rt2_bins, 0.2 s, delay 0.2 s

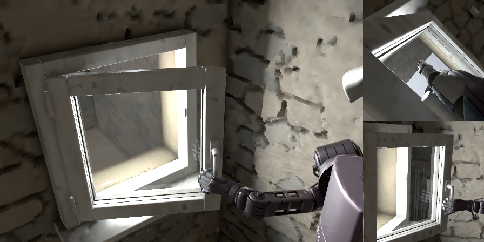R 377 -393 1193, 26 -97 1, 97 26 0, 0, tips 54 80 67, 20 68 88, 4 71 93, -11 66 89, -26 57 77. Camera 318 524 1898, 16 -87 -47, -99 -17 -2

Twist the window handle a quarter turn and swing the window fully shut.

0 125 127 128 128 128 128 255 128 128 128 128 128 128 128 128 128 128 128 128 128 128 128
